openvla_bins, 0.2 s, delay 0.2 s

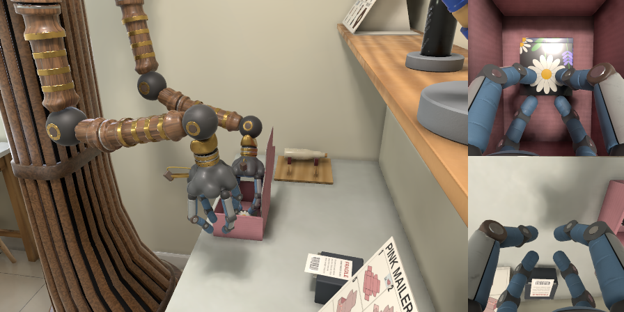R -39 173 986, 13 89 44, 81 -35 46, 40, tips 0 -30 179, 29 0 179, 0 30 179, -30 0 179. L 40 180 1315, -7 100 -2, -82 -7 -57, 45, tips 0 32 179, 32 0 179, 0 -33 179, -33 0 179. Base. Camera 1490, -2 -92 -40

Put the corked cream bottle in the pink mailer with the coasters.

128 128 128 128 128 128 52 128 128 128 128 128 128 128 128 128 128 128 128 127 113 122 140 129 126 60 128 128 128 128 128 128 128 128 128 128 128 128 128 128 128
